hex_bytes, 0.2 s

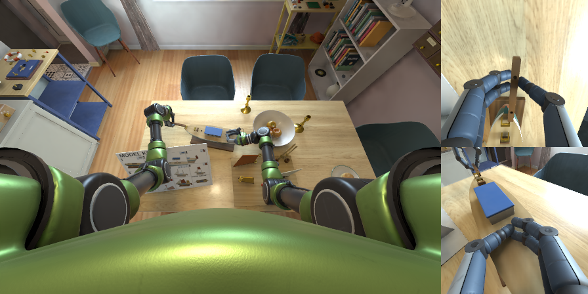R 52 839 466, -67 49 55, 63 -1 77, 0, tips 0 -8 144, 12 4 146, -12 0 142. L -326 845 556, 0 100 5, 23 -5 97, 6, tips 0 11 145, 12 -11 146, -12 -11 146. Base. Head 0 66. Camera 1732, 0 91 41, 100 0 0

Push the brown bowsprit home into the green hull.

800800800800800800FFF8008008008008008008008008007C57FA80D800800800FFF800800800800800800800800800800800800800800
